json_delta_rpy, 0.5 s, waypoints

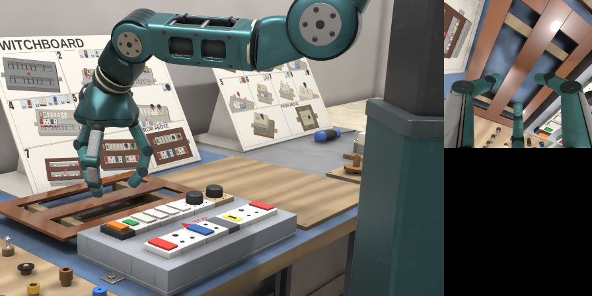R 279 404 52, 0 0 -100, -71 -70 0, 66, tips 0 -41 153, 36 21 152, -36 21 152. Base. Camera -674 335 340, 97 -11 -23, -11 -99 4

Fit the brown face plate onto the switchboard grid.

{"arm": {"position": {"x": 0.0, "y": 0.0, "z": -28.0}, "rotation": {"roll": 0.1, "pitch": 0.0, "yaw": -0.1}, "grip": 0.38, "thumb": {"thumb_x": 0.0, "thumb_y": 5.0, "thumb_z": 0.0}, "index": {"index_x": -4.0, "index_y": -2.0, "index_z": 0.0}, "middle": {"middle_x": 7.0, "middle_y": -4.0, "middle_z": 0.0}}, "base": {"forward": 0.2, "left": -0.1, "turn_left": 0.0}}
